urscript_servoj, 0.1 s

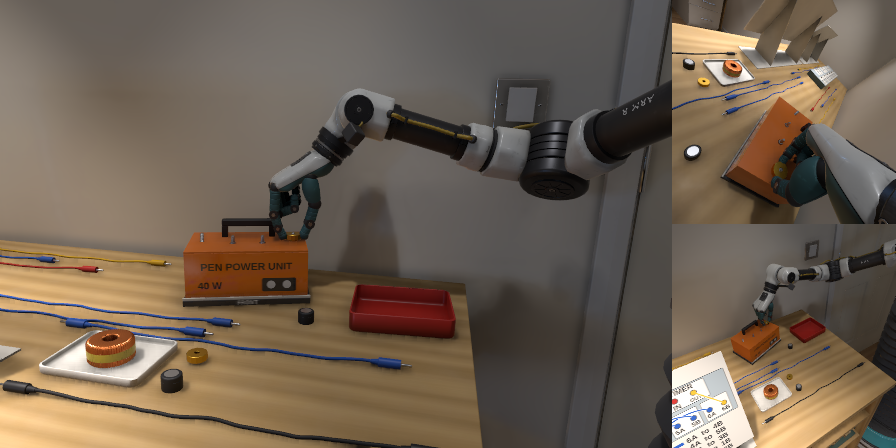R joints 20 61 86 65 -68 -8, 496 -560 926, 0 0 -100, 100 7 0, 10, tips 15 29 124, 16 63 126, 6 44 63, -10 43 56, -22 42 51. Torso joints 322. Base. Camera 454 262 1138, -4 -97 -23, -100 3 3
servoj([0.3538, 1.0605, 1.4950, 1.1307, -1.1914, -0.1479])
rq_move(228)
set_thumb([0.015, 0.029, 0.124])
set_index([0.016, 0.063, 0.126])
set_middle([0.006, 0.044, 0.063])
set_ring([-0.010, 0.043, 0.056])
set_little([-0.022, 0.042, 0.051])
set_torso([0.322])
set_base([0.000, 0.000, 0.0000])

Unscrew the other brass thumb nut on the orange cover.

servoj([0.3356, 1.0665, 1.5169, 1.1030, -1.1810, -0.0825])
rq_move(255)
set_thumb([0.015, 0.033, 0.123])
set_index([0.016, 0.059, 0.125])
set_middle([0.006, 0.045, 0.063])
set_ring([-0.011, 0.043, 0.055])
set_base([0.000, 0.000, -0.0002])
